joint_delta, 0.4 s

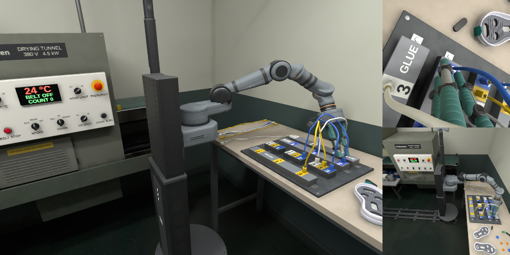R joints -2 33 61 64 -55 60 -7, 596 -392 924, -11 -51 -86, -24 -82 52, 24. Torso joints 793. Base. Camera -355 -874 1385, 39 86 -34, 90 -43 -5

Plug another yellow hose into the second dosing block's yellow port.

R447520388549508555537506 B500500500
